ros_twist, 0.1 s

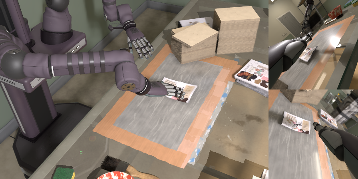R 748 -102 911, 2 3 -100, 44 90 3, 32, tips 61 118 83, 27 159 110, 4 170 116, -18 161 111, -42 136 97. L 489 220 858, 31 -23 -92, -73 57 -39, 32, tips 61 -118 83, 27 -160 110, 5 -171 116, -19 -162 111, -41 -136 96. Camera 1140 -851 1748, -40 63 -66, 87 49 -6

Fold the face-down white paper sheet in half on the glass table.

finished: true
